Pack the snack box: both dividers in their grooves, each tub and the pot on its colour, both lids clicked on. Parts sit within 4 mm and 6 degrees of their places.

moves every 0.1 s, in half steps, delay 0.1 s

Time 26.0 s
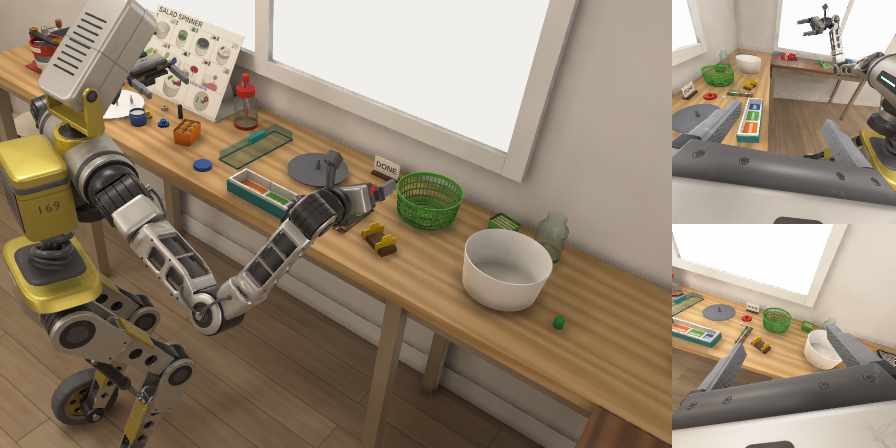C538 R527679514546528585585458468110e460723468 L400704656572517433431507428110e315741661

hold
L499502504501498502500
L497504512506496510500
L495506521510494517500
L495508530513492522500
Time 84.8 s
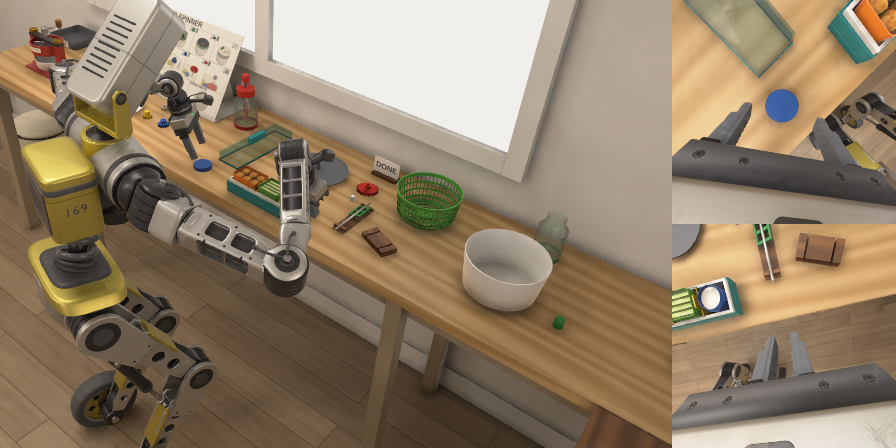C538 R502738571522593529580500440018e491713487 L415760669532595497493499400084e325709670

hold
hold
L506518501502500500494
L510536500502500500489
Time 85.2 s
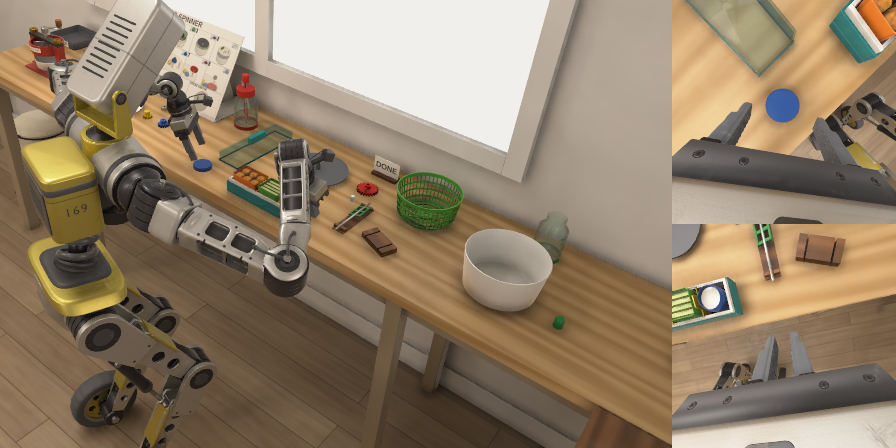C538 R502738571522593529580500440018e491713487 L415761669532595497493500400084e324709670

L512542501
L510540500500500500496
L509534498
L508526500
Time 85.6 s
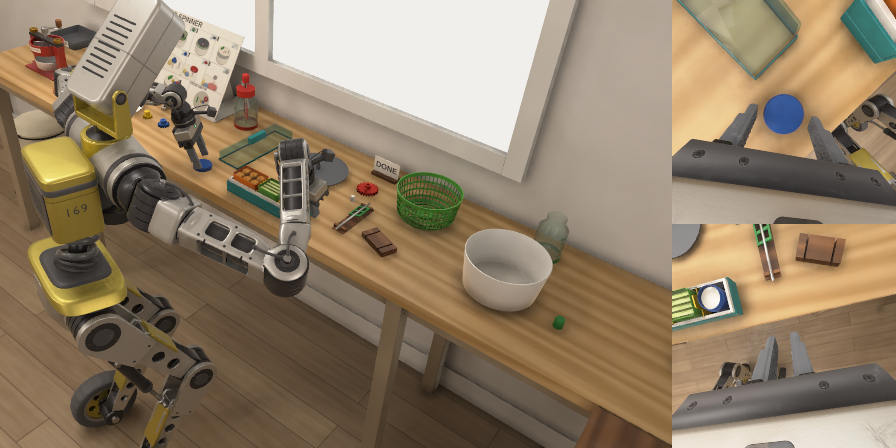C538 R502738571522593529580500440018e491713487 L417770669532595498493500400069e327713670

L506514499
hold
hold
L498500500500500500460
L500500502500500500460
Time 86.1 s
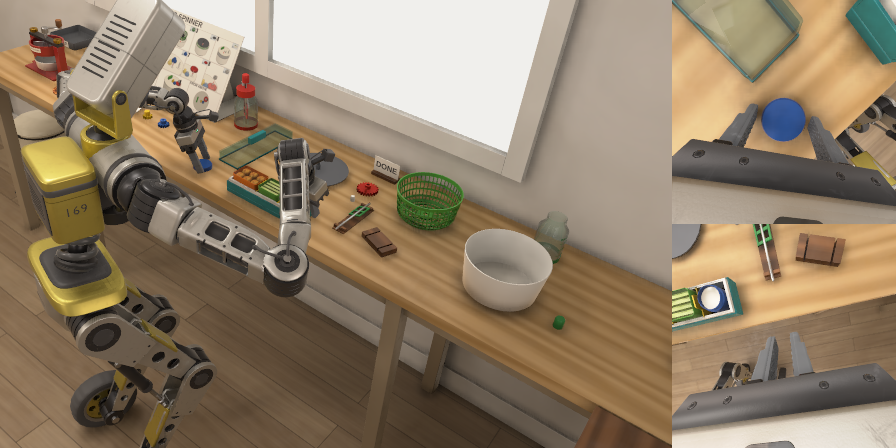C538 R502738571522593529580500440018e491713487 L418773669532595498493500400069e328716670

L500500500500500500460
L500500500500500500490
L500500500500500500490
L500500500500500500490
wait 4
L500480500
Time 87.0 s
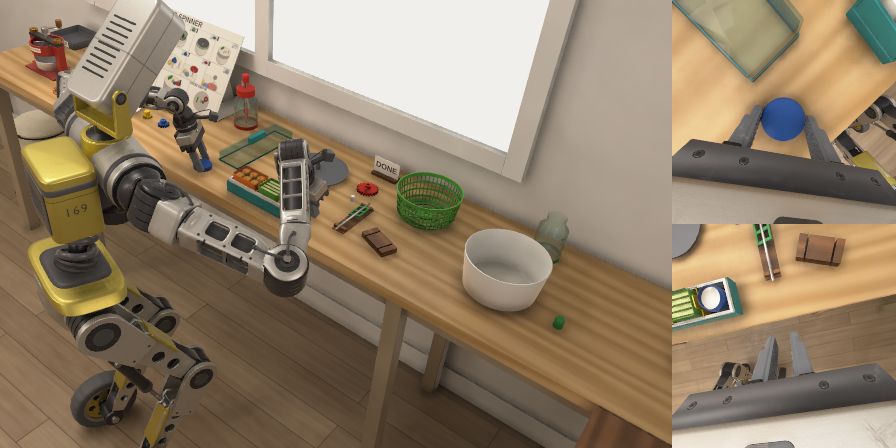C538 R502738571522593529580500440018e491713487 L418773669532595498493500400057e328715670

L505458497500504500500
L518440486500510500500
L533430473500514500500
L551434459500516500500
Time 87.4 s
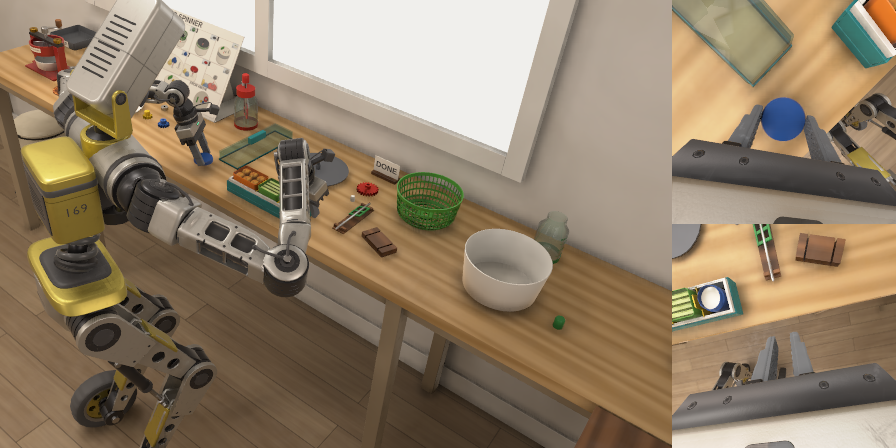C538 R502738571522593529580500440018e491713487 L420765668532595497489500401057e330715671

L566448448500518500500
L574462444500518500500
L576472441500518500500
L579480439500518500500
